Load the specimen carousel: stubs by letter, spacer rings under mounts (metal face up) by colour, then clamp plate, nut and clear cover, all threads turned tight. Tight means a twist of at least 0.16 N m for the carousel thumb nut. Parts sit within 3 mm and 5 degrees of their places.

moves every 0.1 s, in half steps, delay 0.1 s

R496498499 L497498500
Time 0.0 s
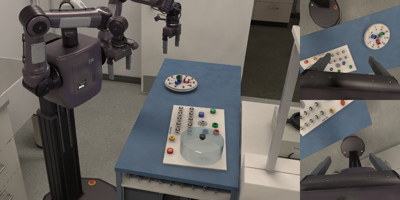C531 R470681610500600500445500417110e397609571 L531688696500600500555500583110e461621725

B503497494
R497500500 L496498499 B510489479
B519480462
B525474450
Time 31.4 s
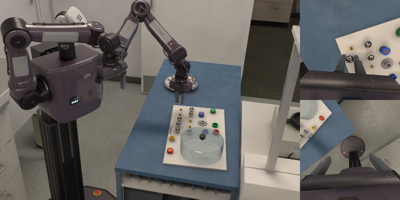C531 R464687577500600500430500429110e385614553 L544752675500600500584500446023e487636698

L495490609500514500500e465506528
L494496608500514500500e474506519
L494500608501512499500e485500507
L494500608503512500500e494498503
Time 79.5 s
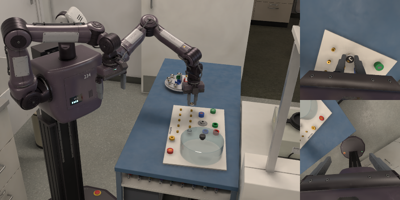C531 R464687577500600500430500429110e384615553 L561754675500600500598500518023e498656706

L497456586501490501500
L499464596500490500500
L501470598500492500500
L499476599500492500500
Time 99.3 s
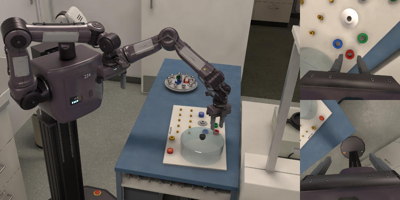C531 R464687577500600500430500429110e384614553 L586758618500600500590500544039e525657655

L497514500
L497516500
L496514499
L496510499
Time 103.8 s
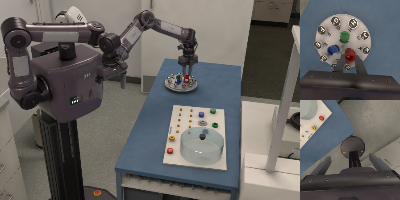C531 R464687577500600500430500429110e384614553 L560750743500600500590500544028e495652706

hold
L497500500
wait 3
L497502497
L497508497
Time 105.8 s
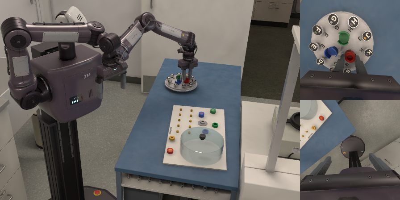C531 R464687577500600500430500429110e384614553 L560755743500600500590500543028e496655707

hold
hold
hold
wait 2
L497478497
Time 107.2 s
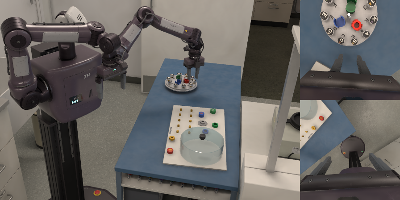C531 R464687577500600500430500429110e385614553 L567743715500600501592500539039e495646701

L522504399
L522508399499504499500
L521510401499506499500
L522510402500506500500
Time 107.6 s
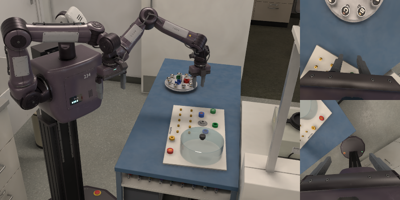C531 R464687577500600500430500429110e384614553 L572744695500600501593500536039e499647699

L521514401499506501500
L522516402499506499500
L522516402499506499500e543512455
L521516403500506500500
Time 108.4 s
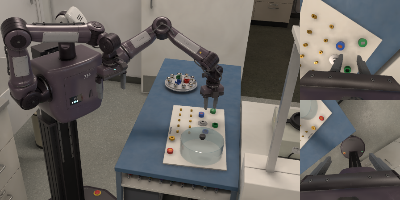C531 R464687577500600500430500429110e384614553 L584753649500600501596500527039e518653676

L515520420
L512516439499504499500
L508512457
L504504479
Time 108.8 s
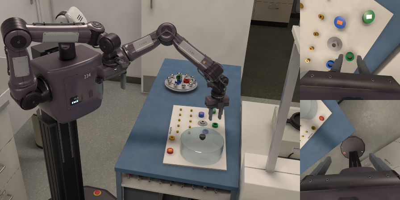C531 R464687577500600500430500429110e384614553 L587757636500600501597500524039e522655667

hold
hold
L496498501
hold
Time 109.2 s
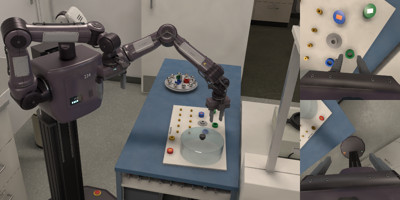C531 R464687577500600500430500429110e384614553 L588758634500600500597500524039e523656665

hold
L497504500
L497510500
L496516501
L496518501
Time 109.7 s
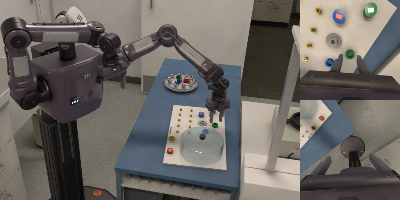C531 R464687577500600500430500429110e384614553 L588760634500600500597500524039e524657665

L497516500
L497512500
hold
hold
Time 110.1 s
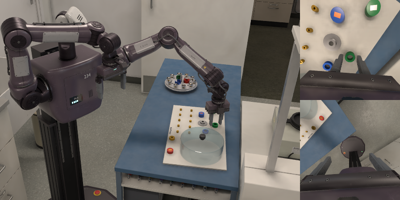C531 R464687577500600500430500429110e384614553 L588763634500600500597500524039e524658664

L497498500500500500461
L497498500
hold
hold
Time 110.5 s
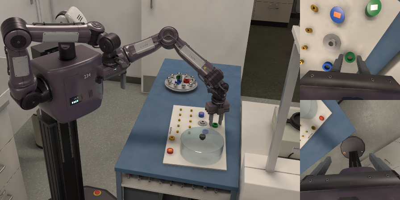C531 R464687577500600500430500429110e384614553 L588764634500600500597500524038e524659664

hold
hold
hold
hold
L496476504
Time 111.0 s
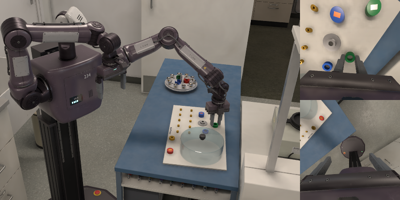C531 R464687577500600500430500429110e384614553 L588764634500600500597500524028e524659664

L492454511
L484442534
L477440561
L472444581
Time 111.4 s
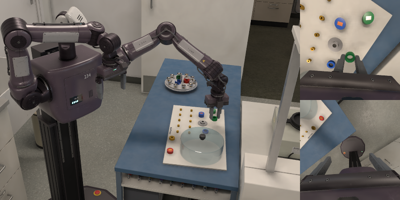C531 R464687577500600500430500429110e384614553 L586754639501600500597499524028e522654668

L468452591e463476559
L468460594e462480557
L467466595e460486556
L465472597e459488552
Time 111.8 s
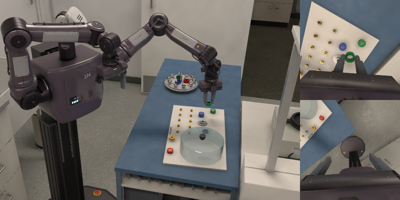C531 R464687578500600500430500429110e384614553 L579744662500600500597500524028e510648687

L464474598e456486546
L465474600
L464478601
L464482601
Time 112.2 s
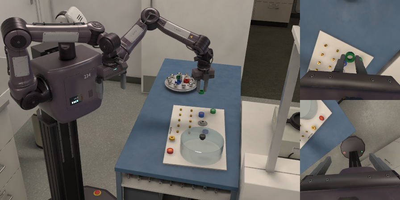C531 R464687577500600500429500429110e384615553 L571739684500600500597500524028e499645697

L465484600
L465486600
L465486600
L465488600
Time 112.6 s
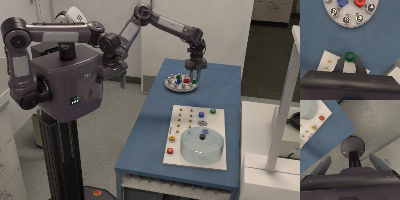C531 R464687577500600500430500429110e384615553 L565736703500600500597500524028e492643701

L465492600
L467496601
L467500601
L465504600
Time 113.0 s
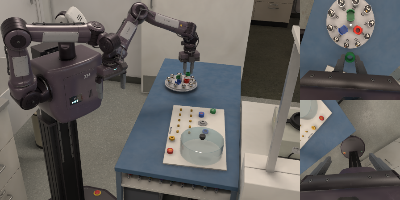C531 R464687577500600500430500429110e384615553 L557736729500600500597500524028e486642704

L464508598
L466516593
L472526581
L480538553
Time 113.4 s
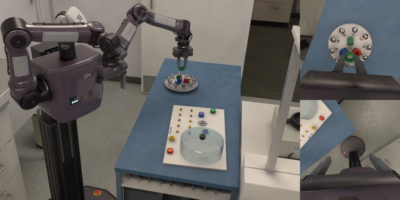C531 R464687577500600500430500429110e384615553 L551739747500600500597500524028e486645706

L489546526
L495546509
L496540501
L497522500500500500500
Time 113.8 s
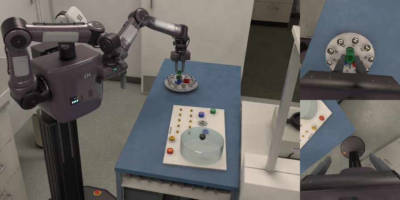C531 R464687577500600500430500429110e384615553 L549750753500600500597500524028e488651710

hold
hold
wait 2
L496502499
L496508499
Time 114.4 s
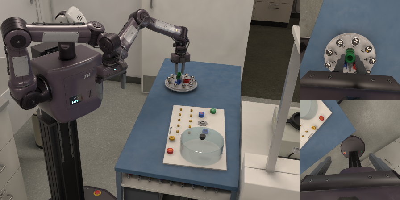C531 R464687577500600500430500429110e384615553 L549751753500600500597500524028e488652710

L499512499
L497512500
L497510500
L497510500
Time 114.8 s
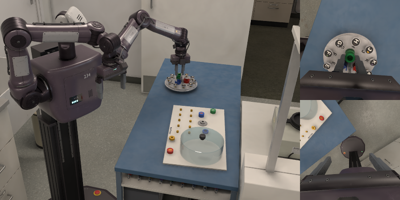C531 R464687577500600500430500429110e384615553 L549754752500600500597500524028e488654711

L497508500
L497504500
hold
hold
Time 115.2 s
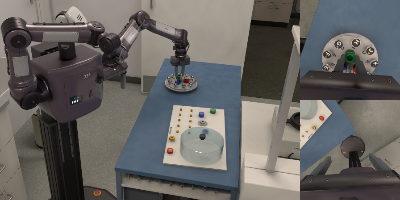C531 R464687577500600500430500429110e384615553 L549755753500600500597500524028e489654711

hold
L497498500500500500511
hold
hold
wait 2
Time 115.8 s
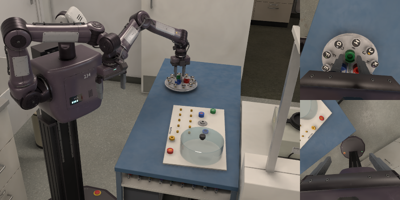C531 R464687577500600500430500429110e384615553 L549755753500600500597500524039e489655711

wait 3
L497476494
L498456487
L502442469
L506442445
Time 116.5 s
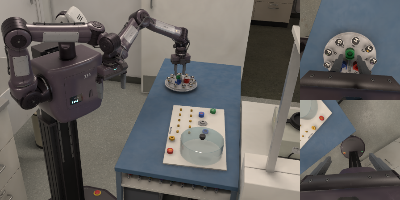C531 R464687578500600500430500429110e384615553 L550749751500600500597500524039e487650710

L511452422
L514466408e491470483
L514480402e495478485
L515488401
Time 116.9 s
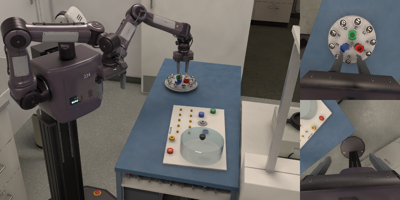C531 R464687577500600500430500429110e385614553 L553740733500600500597500524039e484643706

L516494399
L515500398
L515506398
L515506398
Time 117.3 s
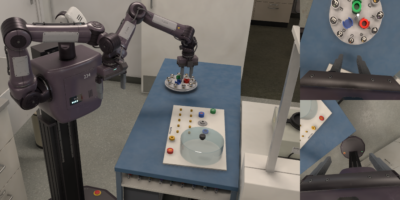C531 R464687577500600500430500429110e384615553 L557740710500600500597500524039e486643705

L515508401
L515512401
L515514401
L514514399
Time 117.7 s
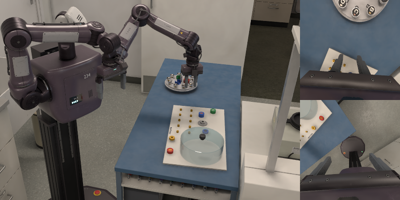C531 R464687577500600500430500429110e384615553 L561742691500600500597500524039e491645704

L515516401
L515518401
L515518401e554524466
L515518401
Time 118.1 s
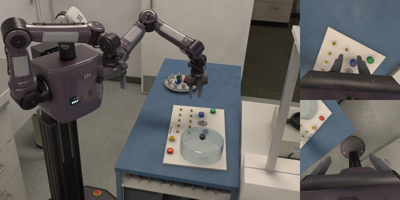C531 R464687577500600500430500429110e384615553 L565746668500600500597500524039e501651700

L515520404
L516520402
L515520401
L514522402
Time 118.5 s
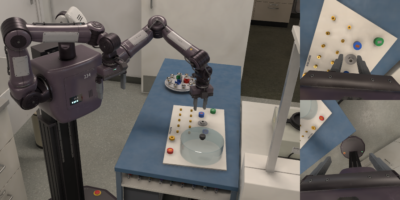C531 R464687577500600500430500429110e384614553 L569751647500600501597500524039e513654689

L512522406
L511520416
L507516435
L503510456
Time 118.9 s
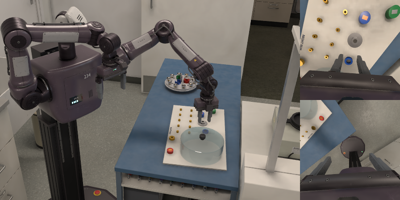C531 R464687577500600500430500429110e384614553 L572756626499600501597500524039e521654672

L501502479
hold
L497496500
hold
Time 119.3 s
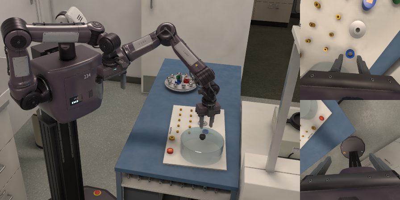C531 R464687577500600500430500429110e384614553 L573758620500600500597500524039e522655667

L497498500
L497506500
L497512500
L497518500
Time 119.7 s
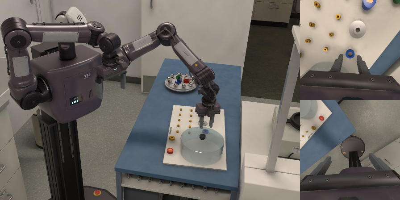C531 R464687577500600500430500429110e384614553 L573758620500600500597500524039e522655667

L497520500
L496518501
L497514500
L497508500
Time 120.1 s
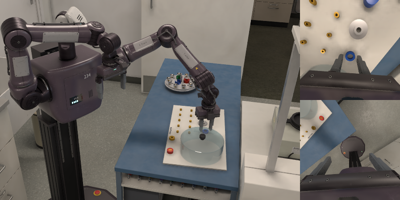C531 R464687577500600500430500429110e384614553 L573763620500600500597500524039e524658666

hold
hold
L497496503500500500461
hold
L497498500
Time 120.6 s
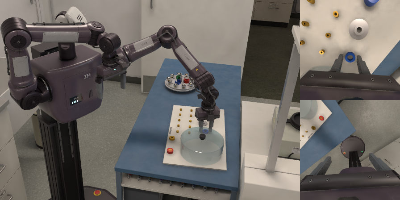C531 R464687577500600500430500429110e384614553 L573764620500600500597500524039e524658666

hold
hold
hold
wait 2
L497478506
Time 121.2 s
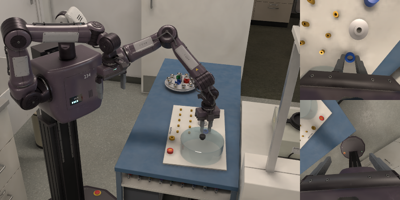C531 R464687577500600500430500429110e384614553 L573764620500600500597500524029e524658666

L493458516
L487450540
L482450568501500499500
L479454588
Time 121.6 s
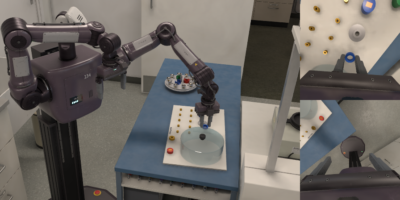C531 R464687577500600500430500429110e384614553 L572756626500600500597500524029e519654676

L475462598e462496577
L475468601e458502576
L474470602e455504573
L471474602e450490558
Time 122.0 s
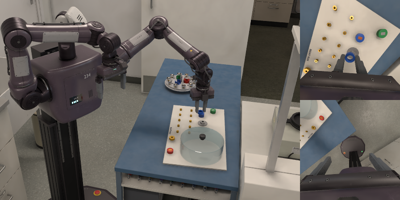C531 R464687578500600500430500429110e384614553 L567748648501600499597500524029e509655694

L472478604e444474544
L472480607e441470535
L472480607
L474482605
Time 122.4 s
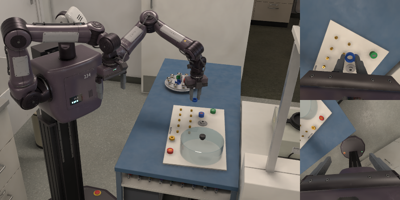C531 R464687577500600500429500429110e384615553 L562744671501600500597499524029e496649703

L474486605
L474488605
L474488605500500500500
L474490605
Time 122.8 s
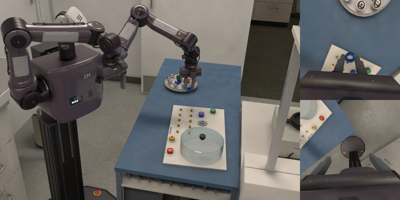C531 R464687577500600500430500429110e385615553 L556741694500600500597500524029e485644707

L474494605
L474498605
L475500604
L475506601
